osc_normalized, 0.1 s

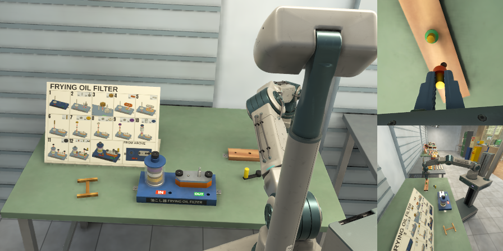R 620 -394 94, 0 0 -100, 77 -64 0, 11. Base. Camera -513 563 1060, 76 -36 -54, -41 -91 4

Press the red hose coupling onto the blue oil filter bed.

[0.023, 0.158, 0.054, 0.000, 0.000, 0.000, 1.00, 0.000, 0.000, 0.000]
